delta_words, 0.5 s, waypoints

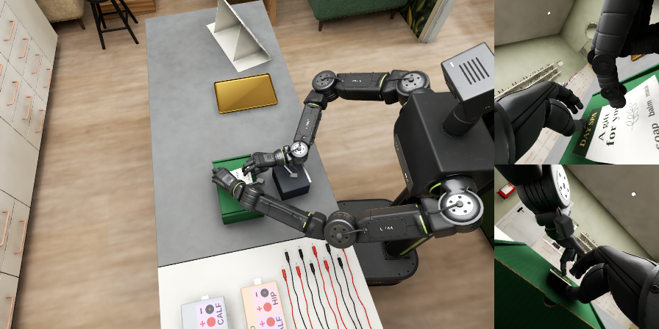R -43 1046 570, -71 69 -16, -68 -72 -13, 21, tips 13 21 104, 20 54 105, 5 54 105, -9 34 53, -18 33 47. L -146 1057 561, -38 85 36, 62 53 -58, 16, tips 13 -27 104, 20 -55 105, 5 -56 105, -8 -34 56, -18 -33 50. Base. Camera 1156, -4 86 50, 100 4 0

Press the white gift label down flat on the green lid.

R right 39 up 3 away 24 tipaway 3 ccw 4 tipright 9 close 6t500504500i500496500m500495500r500500501l501500502 L down 4 near 1 tipaway 0 open 16t498516502i500500500m500500500r500500500l500500500 B500500500
